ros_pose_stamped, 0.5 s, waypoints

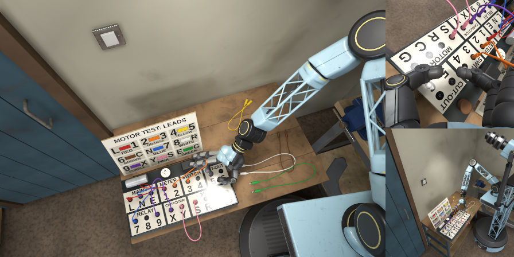R 345 420 126, -40 59 -70, 63 73 26, 22, tips 0 -24 158, 30 121 160, 0 22 160, -30 125 157. Camera 108 483 1172, 42 0 -91, -14 -99 -6
pose: {position: {x: 0.3445, y: 0.4204, z: 0.1258}, orientation: {x: -0.273, y: -0.881, z: -0.241, w: 0.303}}
gripper: {position: 0.0224}
thumb: {thumb_x: 0.0000, thumb_y: -0.0238, thumb_z: 0.1581}
index: {index_x: 0.0303, index_y: 0.1210, index_z: 0.1603}
middle: {middle_x: 0.0000, middle_y: 0.0219, middle_z: 0.1601}
ring: {ring_x: -0.0303, ring_y: 0.1246, ring_z: 0.1569}

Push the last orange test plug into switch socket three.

pose: {position: {x: 0.3547, y: 0.4308, z: 0.1164}, orientation: {x: -0.243, y: -0.919, z: -0.216, w: 0.223}}
gripper: {position: 0.0222}
thumb: {thumb_x: 0.0000, thumb_y: -0.0236, thumb_z: 0.1583}
index: {index_x: 0.0303, index_y: 0.1345, index_z: 0.1442}
middle: {middle_x: 0.0000, middle_y: 0.0218, middle_z: 0.1597}
ring: {ring_x: -0.0303, ring_y: 0.1242, ring_z: 0.1575}
